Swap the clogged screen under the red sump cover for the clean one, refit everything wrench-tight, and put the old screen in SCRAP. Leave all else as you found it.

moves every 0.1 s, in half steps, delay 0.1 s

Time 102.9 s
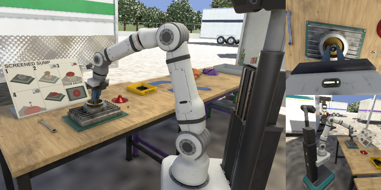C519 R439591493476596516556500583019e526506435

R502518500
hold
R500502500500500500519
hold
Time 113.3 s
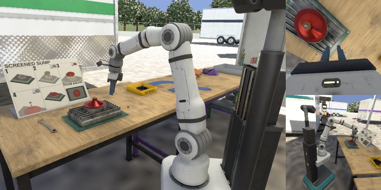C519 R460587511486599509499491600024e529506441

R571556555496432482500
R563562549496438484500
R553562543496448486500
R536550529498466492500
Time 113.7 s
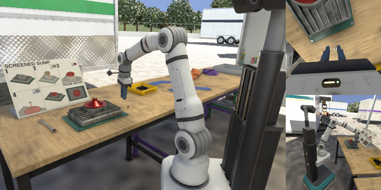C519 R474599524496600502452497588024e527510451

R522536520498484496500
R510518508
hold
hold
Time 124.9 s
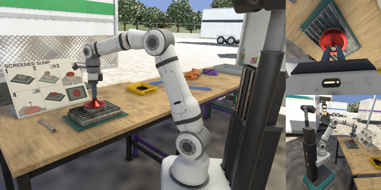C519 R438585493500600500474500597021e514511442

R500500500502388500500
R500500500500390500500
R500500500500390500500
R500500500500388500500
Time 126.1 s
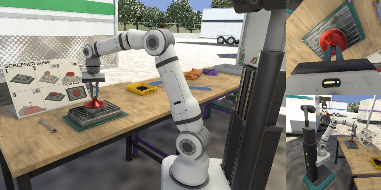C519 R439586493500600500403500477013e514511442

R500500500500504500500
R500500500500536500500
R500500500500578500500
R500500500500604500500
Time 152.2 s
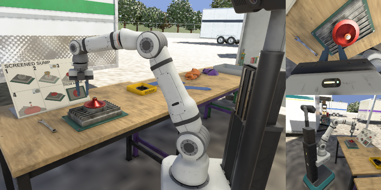C519 R426580483500600500596500529030e508513440

R480508482498430500500
R478508482498432500500
R478508482500432500500
R478508482500432500500
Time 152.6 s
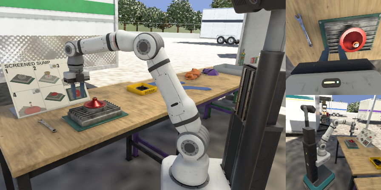C519 R421582479500600500570500572030e505515440

R480508482500432500500
R480510482500432500500
R480512482500432500500
R478512484500432500500
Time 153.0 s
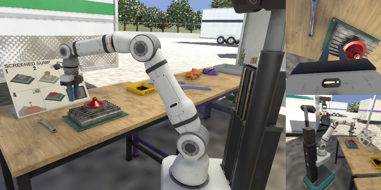C519 R417584475500600500527500596030e502516439

R478510484500432500500
R480510482500432500500
R480512482498432500500
R480512484498432500500
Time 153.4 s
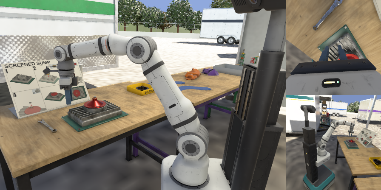C519 R412587471501600500471500596030e498519438

R480512484500432500500
R480514482500430500500
R480514484500430500500
R480514484500432500500
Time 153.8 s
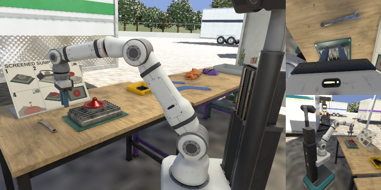C519 R408589468501600500433501574030e495520438

R482514484500432502500
R482516484500432500500
R482516486500432500500
R482516484500432500500
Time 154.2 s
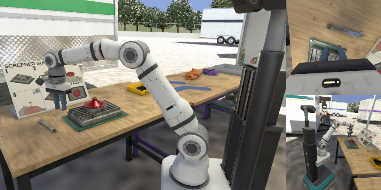C519 R404593465501600500406500533030e492522437

R482516484498432500500
R482518484498432500500
R482518486500432500500
R484518486500432502500
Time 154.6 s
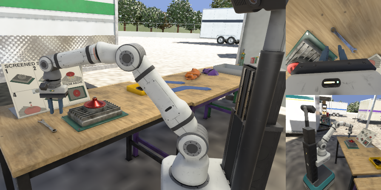C519 R400597461501600500403501478030e488525436

R482520486500432502500
R480526484500434500500
R480530482500438500500
R482532484500456500500
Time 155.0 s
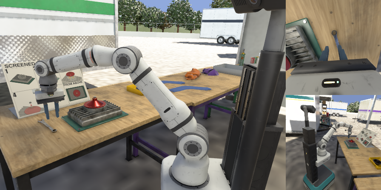C519 R396601458500600500420500439030e485527435

R486528488500476500500
R492516492500490500500
R496506496
hold
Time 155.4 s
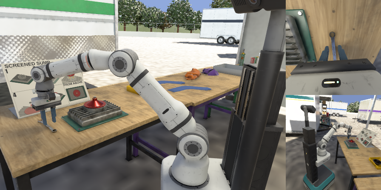C519 R394606456500600500432500427030e482530435

R500500500
hold
R502510502
R502522500
R500530500
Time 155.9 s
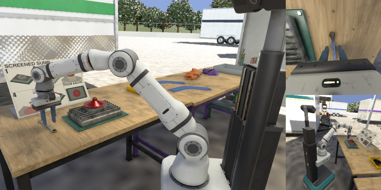C519 R394607456500600500432500427030e482530435

R500530500
R500524500
R500516500
R500508500
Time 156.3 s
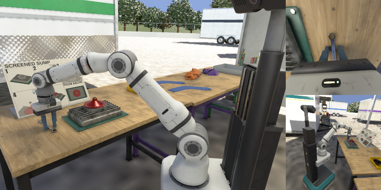C519 R394613456500600500432500427030e481531435

R500504500
R500502500500500500470
hold
hold
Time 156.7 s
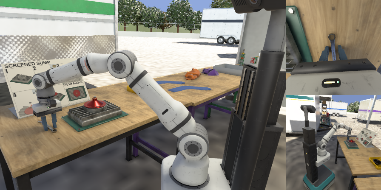C519 R394614456500600500432500427027e481531435

hold
hold
hold
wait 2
R502488502
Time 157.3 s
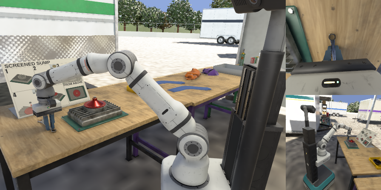C519 R394614456500600500432500427012e481531435

R502472502
R506448500500504500500
R512432500500512500500
R530418504500526502500
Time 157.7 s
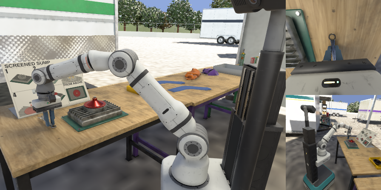C519 R395607456500600500430500428012e482530435

R548416505500538500500
R566420507500544500500
R576432507500544500500
R586444509500544500500
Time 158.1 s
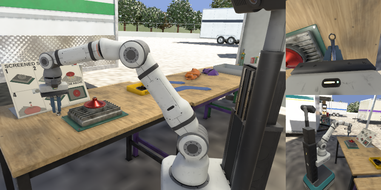C519 R405590457499600500413500450012e492521434

R592454509500544498500
R596466510500546498500
R598476510500544500500
R592490509500536500500
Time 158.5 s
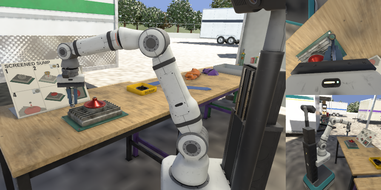C519 R425582460499600500402499481012e510511431

R578504507500528498500
R554514505500516498500
R536514503
R518508502502502500500
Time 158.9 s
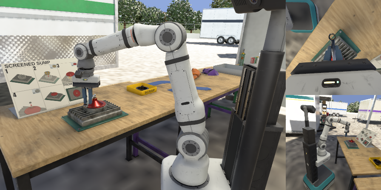C519 R439583461499600500400499498012e523505429

hold
hold
hold
R500502500
R500506500
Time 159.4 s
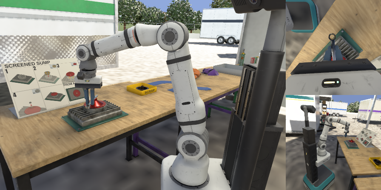C519 R441583461500600501400500499012e525505428

R500510502
R498510502
R498510502500498500500
R500508502
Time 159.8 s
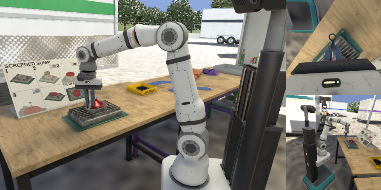C519 R441585461500600501400500499012e525505428

R500506504
R498502508
R496500512
R496500512
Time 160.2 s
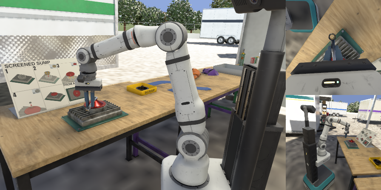C519 R440587462500600501400500498012e524505429

R498500510
R498500510
R498498508
hold
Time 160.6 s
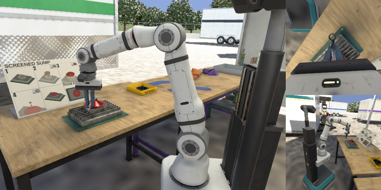C519 R440587465500600500400500498012e523506430

hold
R500500500
hold
R496500500500504500500
R488500500500512500500
R482500500500518500500
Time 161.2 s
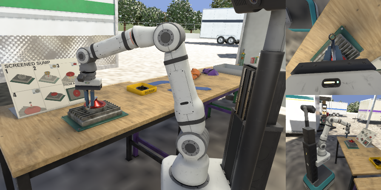C519 R439587465500600500400500499012e522506430

R480500502500520500500
R478498502500520500500
R478500504500520500500
R478500504500520500500
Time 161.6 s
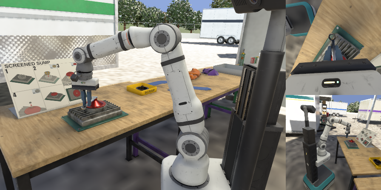C519 R436587465500600501401500513012e519507431

R478500506500520502500
R478500506500520502500
R476500508500522502500
R476500510500522502500
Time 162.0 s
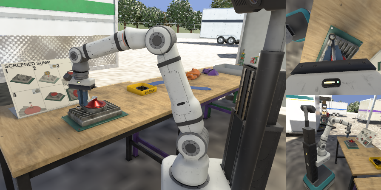C519 R431587466500600501404500529012e515509432

R474500510500524502500
R474500512500524502500
R474500514500526502500
R474500516500526502500
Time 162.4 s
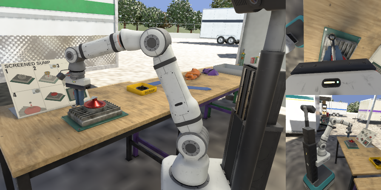C519 R426587468501600501411500546012e510511434

R474500518500528502500
R472500520500528502500
R474500524500530502500
R474500526500530502500
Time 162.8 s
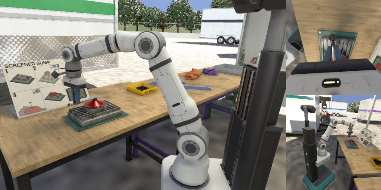C519 R422587471501600500422501563012e505514437

R474502528502530502500
R476502530502532502500
R477500534502532502500
R479500536502534502500
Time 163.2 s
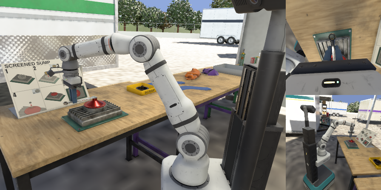C519 R417587475501600500439501579012e500517440

R481500538502534504500
R483500540502534504500
R485502542502536502500
R489502544502536502500
